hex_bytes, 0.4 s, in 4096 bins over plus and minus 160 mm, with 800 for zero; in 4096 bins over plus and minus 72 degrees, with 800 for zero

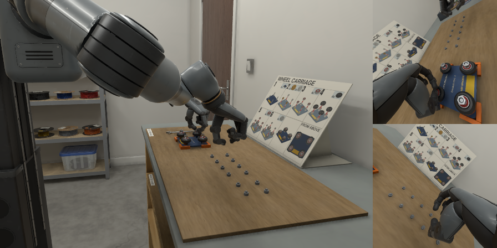R 122 244 763, 0 100 0, 93 0 38, 8, tips 17 29 108, 25 64 109, 6 43 75, -13 40 66. L 46 294 1107, 0 100 1, -85 -1 52, 0, tips 16 -34 107, 25 -57 109, 6 -44 65, -13 -42 57. Base. Camera 1243, 0 23 97, 100 0 0

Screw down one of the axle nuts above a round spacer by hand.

800800800800800800E9180080080080080080080080080080080080081F7E58018077FFD11FFF8008008008008008008007F37F2800800800800800800
